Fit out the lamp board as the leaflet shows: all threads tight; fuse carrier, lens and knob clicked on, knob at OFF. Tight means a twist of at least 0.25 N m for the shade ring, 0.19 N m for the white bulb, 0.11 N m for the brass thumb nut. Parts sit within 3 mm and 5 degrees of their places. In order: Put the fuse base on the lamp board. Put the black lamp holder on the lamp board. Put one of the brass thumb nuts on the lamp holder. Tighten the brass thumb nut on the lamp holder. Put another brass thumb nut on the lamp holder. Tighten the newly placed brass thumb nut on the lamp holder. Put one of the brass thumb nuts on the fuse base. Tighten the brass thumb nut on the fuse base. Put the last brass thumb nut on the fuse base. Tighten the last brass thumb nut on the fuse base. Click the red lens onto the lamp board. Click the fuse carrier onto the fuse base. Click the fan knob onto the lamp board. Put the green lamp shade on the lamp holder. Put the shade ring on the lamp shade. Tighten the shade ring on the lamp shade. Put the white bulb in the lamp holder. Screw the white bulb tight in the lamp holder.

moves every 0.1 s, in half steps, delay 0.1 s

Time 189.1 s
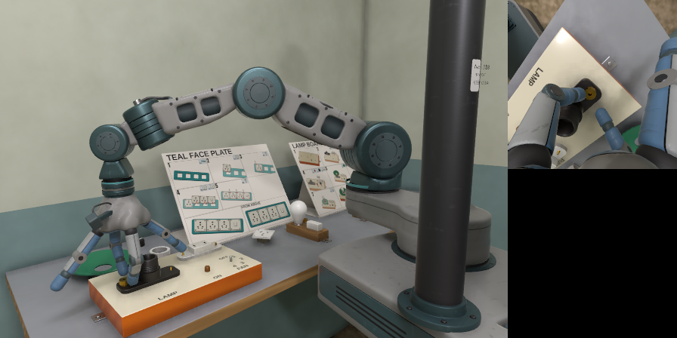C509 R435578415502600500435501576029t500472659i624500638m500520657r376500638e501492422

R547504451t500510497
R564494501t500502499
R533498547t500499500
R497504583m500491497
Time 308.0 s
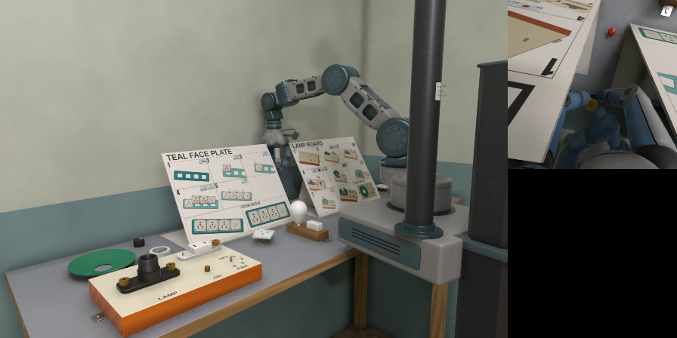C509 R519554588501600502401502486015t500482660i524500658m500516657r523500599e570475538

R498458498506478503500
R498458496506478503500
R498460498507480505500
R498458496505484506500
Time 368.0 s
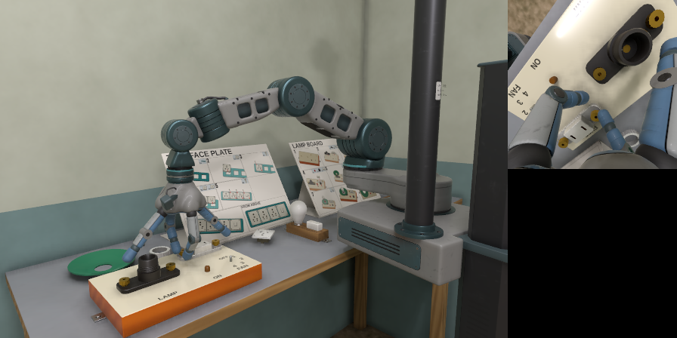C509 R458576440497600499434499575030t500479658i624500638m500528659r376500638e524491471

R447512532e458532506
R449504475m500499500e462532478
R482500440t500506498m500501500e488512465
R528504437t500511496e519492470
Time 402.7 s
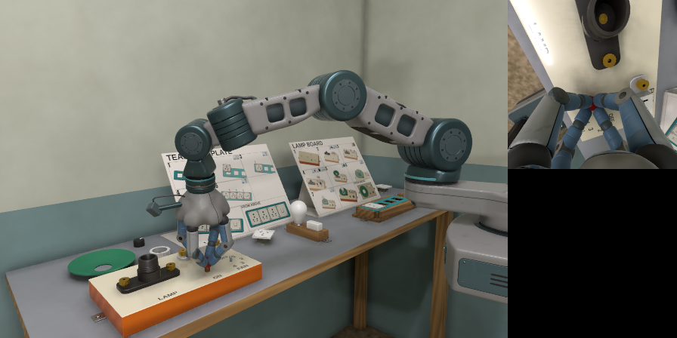C509 R473576428500598518532483593010t500487654i515500656m500516656r485500656e541494427

R500500504
R502500504
R502502504
R502504502
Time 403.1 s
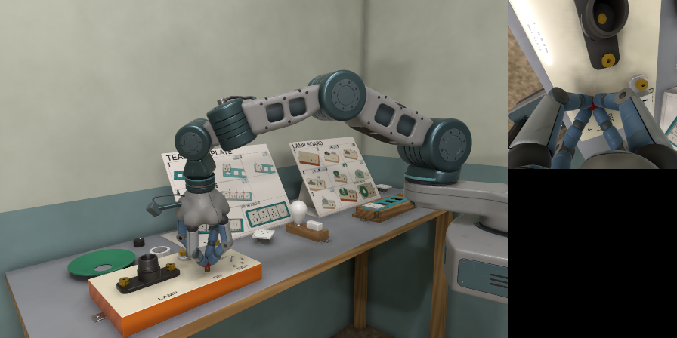C509 R473576429500598518532483593010t500486654i515500656m500515656r485500656e541493428

R500506502
R500506500
R502506502
R502508502
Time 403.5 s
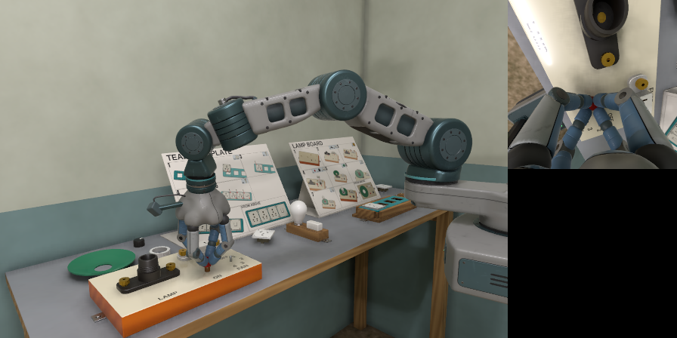C509 R473576429499598518532483593010t500487654i515500657m500516656r485500656e541493428

hold
hold
hold
hold
R504504500
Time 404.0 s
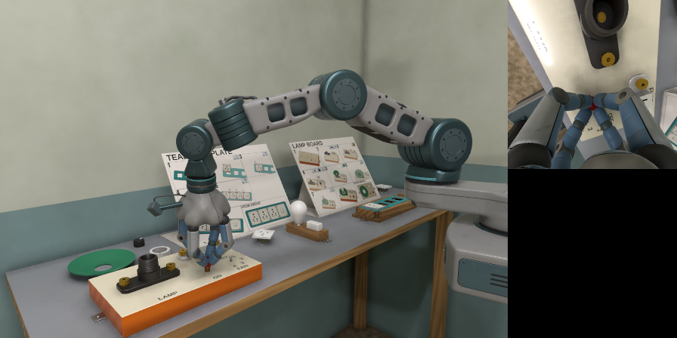C509 R473577429499598518532484593010t500486654i515500657m500516656r485500656e541493428

hold
R502506502
R500508502
hold
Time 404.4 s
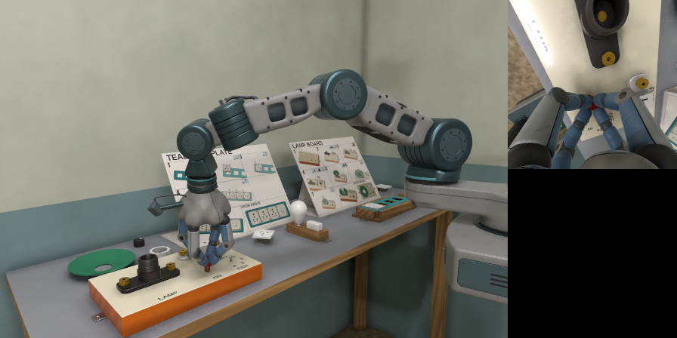C509 R474577429499598518532483593010t500487654i515500657m500515656r485500656e541493428

hold
R502508500
R502506498
Ri473499483m500476486r526499484
R500506500i473499483r526499484
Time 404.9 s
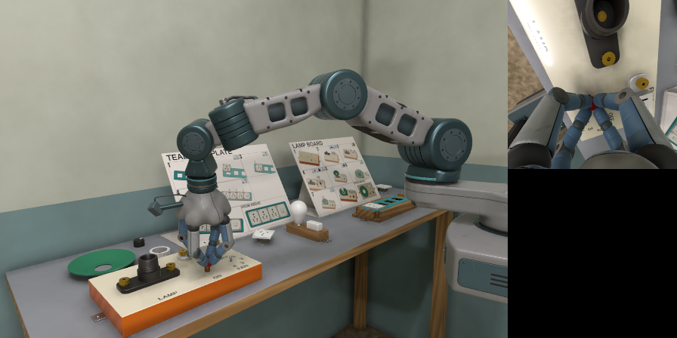C509 R474576429499598518533484593010t500487654i515500657m500516656r485500656e541493428

Ri473499482r526499483
Ri473499482r526499483
Ri473499483r526499484
R500506498i474499483m500477486r525499484
R499504494i474499483r525499484
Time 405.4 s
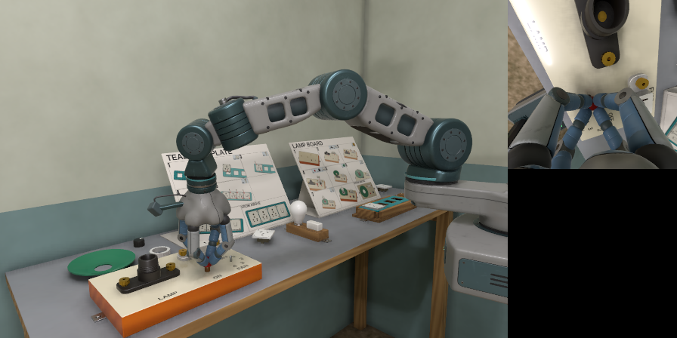C509 R474576429499598518532483593010t500487654i515500657m500516656r485500656e541493428

R501504492t500513492i474499483r525499484
R499502494i474499483r525499484
R496502496i474499483r525499484
R500502502t500508496i481500487r519500487
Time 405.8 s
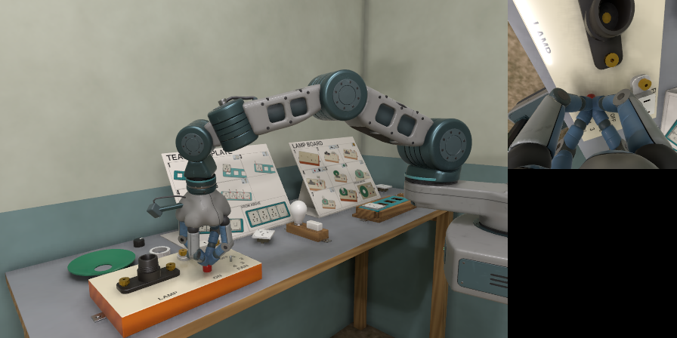C509 R474577428500598518532483593001t500490652i510500654m500510653r490500654e541493427

R500500500t500493506i507500504m500506504r492500504
Rt500494503i499500500m500500501r500500501
Rt500497502i497500499m500498500r503500499
Rt500502499i493500497m500493497r507500497
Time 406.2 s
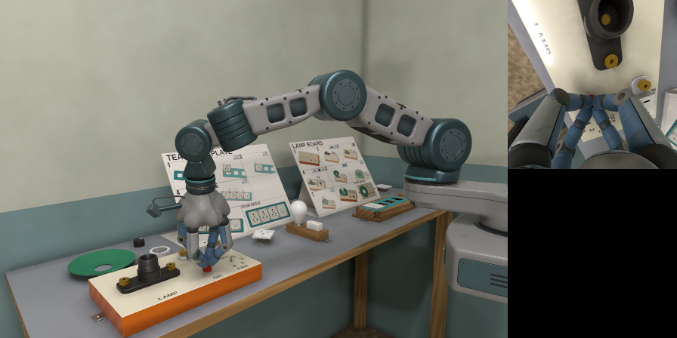C509 R473577428499598518532483593006t500488655i512500655m500512655r488500655e541493427

Rt500504499i493500497m500493497r507500497
Rt500497502i506500502m500505502r494500502
R500500502494500499500t500497502
R501498506484500500500i505500502r495500502
R501498510478500500500m500502501
